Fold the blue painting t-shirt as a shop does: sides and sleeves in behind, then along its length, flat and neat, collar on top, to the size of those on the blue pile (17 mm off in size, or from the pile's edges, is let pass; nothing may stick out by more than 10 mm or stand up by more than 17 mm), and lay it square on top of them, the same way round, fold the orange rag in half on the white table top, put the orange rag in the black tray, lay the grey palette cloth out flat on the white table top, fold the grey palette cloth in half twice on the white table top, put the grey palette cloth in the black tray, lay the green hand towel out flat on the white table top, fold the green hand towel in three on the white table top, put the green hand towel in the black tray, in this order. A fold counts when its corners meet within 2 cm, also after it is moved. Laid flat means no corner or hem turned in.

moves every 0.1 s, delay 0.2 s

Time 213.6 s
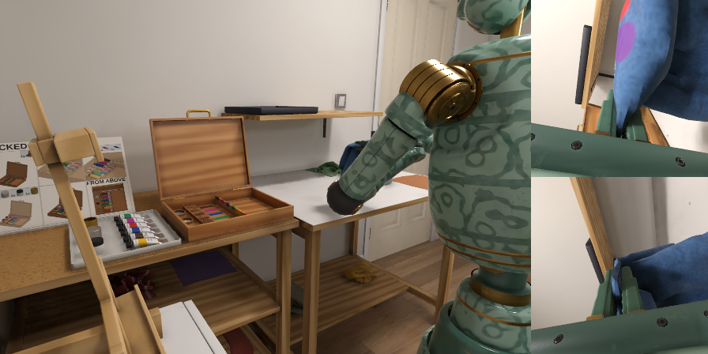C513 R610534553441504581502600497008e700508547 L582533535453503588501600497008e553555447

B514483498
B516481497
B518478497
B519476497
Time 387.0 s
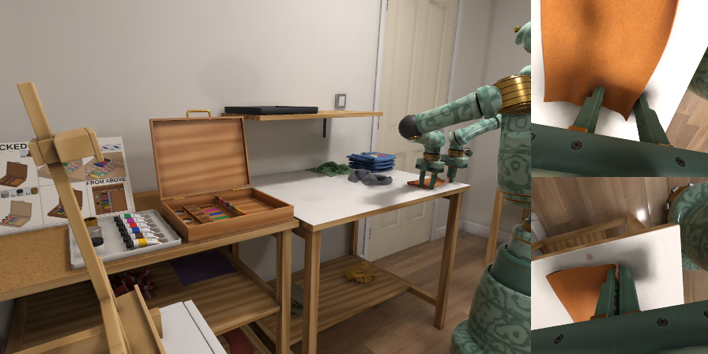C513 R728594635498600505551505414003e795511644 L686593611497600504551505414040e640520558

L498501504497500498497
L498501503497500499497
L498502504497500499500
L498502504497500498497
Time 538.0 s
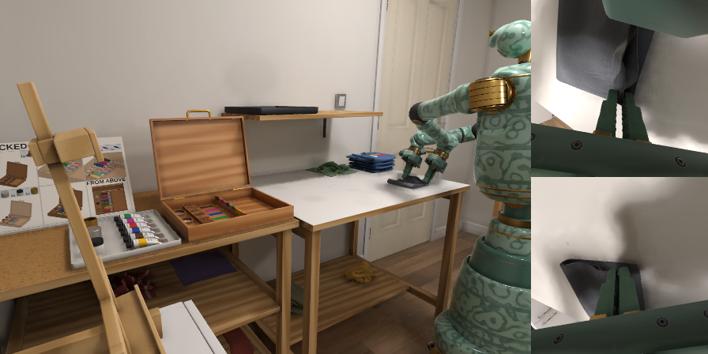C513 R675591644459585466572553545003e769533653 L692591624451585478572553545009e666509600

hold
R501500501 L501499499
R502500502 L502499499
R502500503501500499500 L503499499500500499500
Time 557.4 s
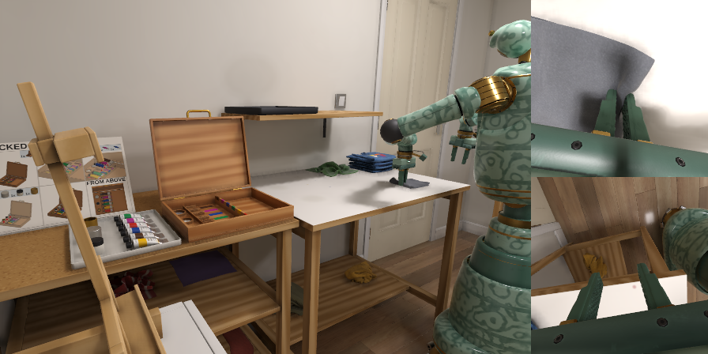C513 R747573657495599509552510415046e821502660 L663593622501600501415502447010e624524562

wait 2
L501501500
hold
L501501500
hold
L501500500
L502496501
L505492503
L506490504
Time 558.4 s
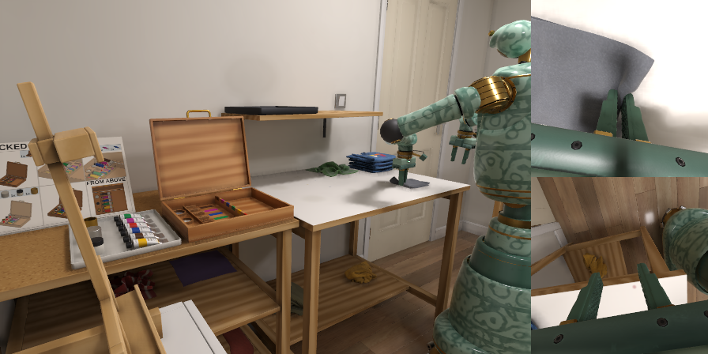C513 R747573657495599509552510415046e821502660 L663593622501600501415502447007e624524562

L506490503
L506490502500500499495
L505489503
L505489504
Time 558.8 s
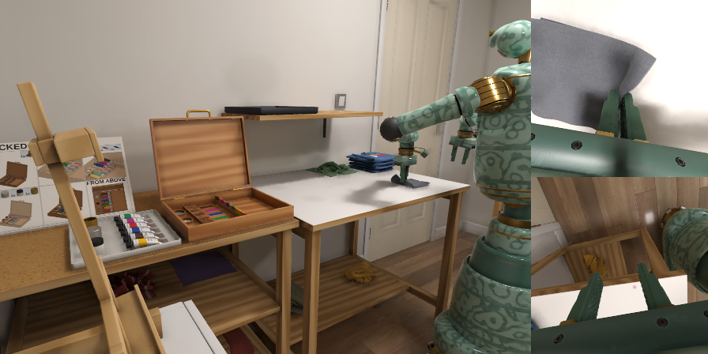C513 R747573657495599509552510415046e821502660 L665589623501600501415502447005e624522564

L506489503e501499503
Re499497501 L506489503e501499503
L505490503501500499500e501496504
L505489503e500494504
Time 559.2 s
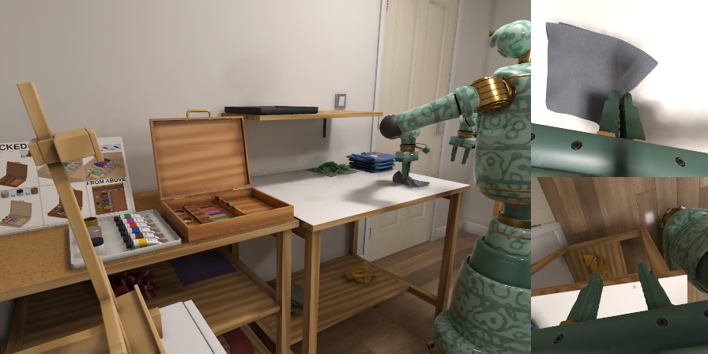C513 R747573657495599509552510415046e821502660 L667584624502600501415503447004e624520566

L505490502
L503494501
hold
L500499500
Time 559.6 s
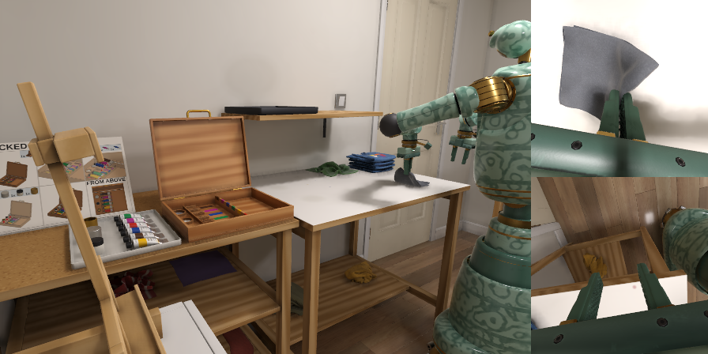C513 R747573657495599509552510415046e820501660 L670580626503600502415504447004e624519567

hold
hold
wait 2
L496503497
L492506495
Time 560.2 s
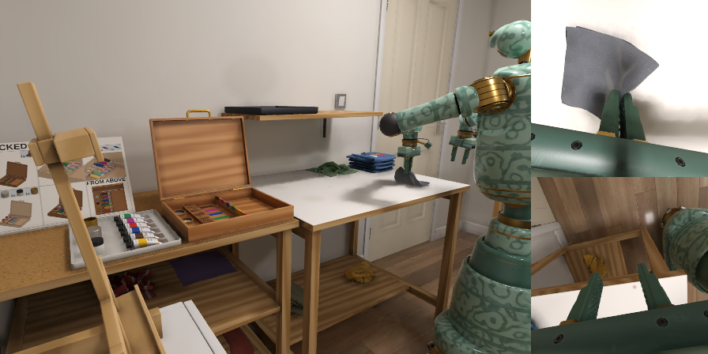C513 R747573657495599509552510415046e820501660 L670580626503600502415504447004e624518568

L490507493
L490507493
L491507493
L491506494
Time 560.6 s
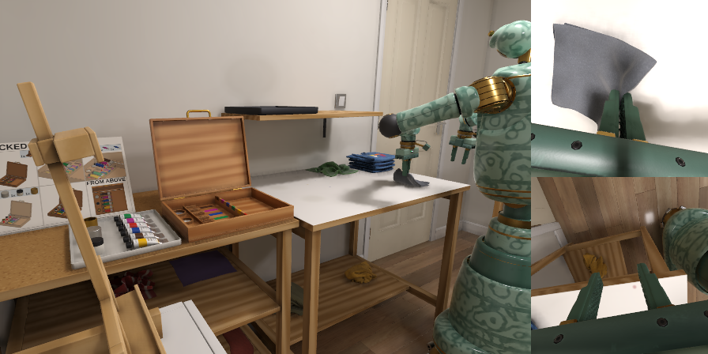C513 R747573657495599509552510415046e820501660 L666582624503600502415504447004e623519565

L490506493
L490507493
L491507494
L491506494
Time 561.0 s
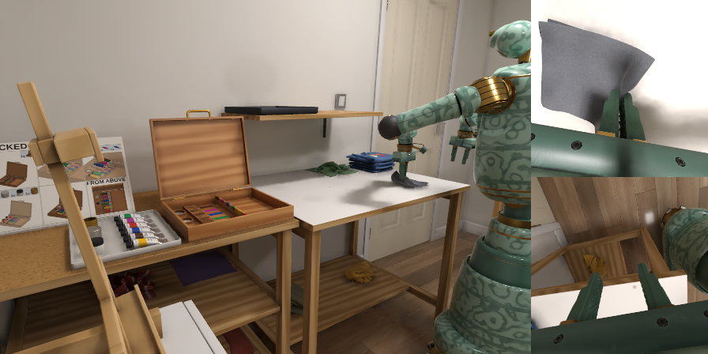C513 R747573657495599509552510415046e820501660 L662585621503600502415504447004e621521561

L494504496
hold
hold
hold
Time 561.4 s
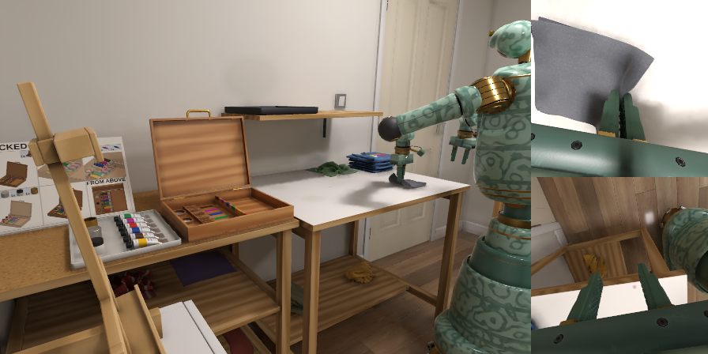C513 R747573657495599509552510415046e820501660 L659587619503600502415504447004e620522557

hold
L501499500500500500536
L503499502
L506500505500500499500
L507500507
L507500507501500499500
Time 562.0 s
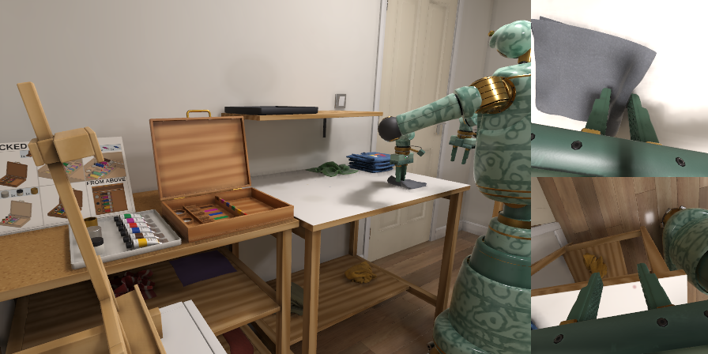C513 R747573657495599509552510415046e820501660 L660587620503600502415504447039e620522558

L504502504
L502506501
L501507500
L501507500501500499500
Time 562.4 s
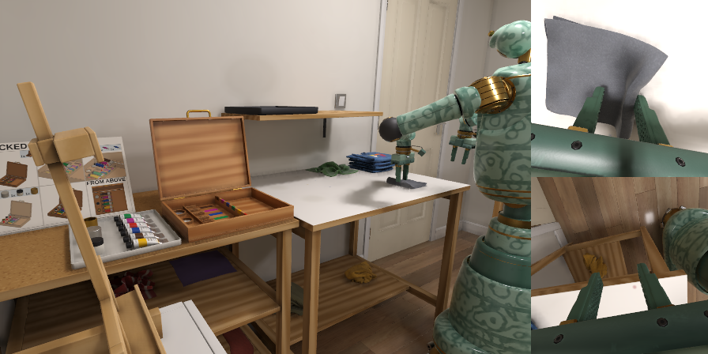C513 R747573657495599509552510415046e820501660 L662588622504600503415505447040e622522560

L501507500
L500507499
L501507499
L501507500500500499500
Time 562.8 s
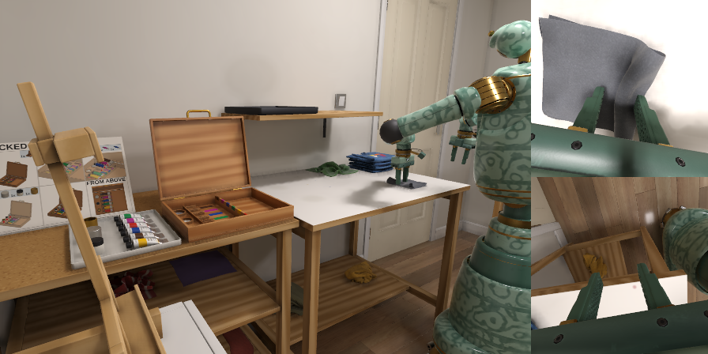C513 R747573657495599509552510415046e820501660 L662591623505600504415506447040e623524560

L501506500
hold
hold
L502503499
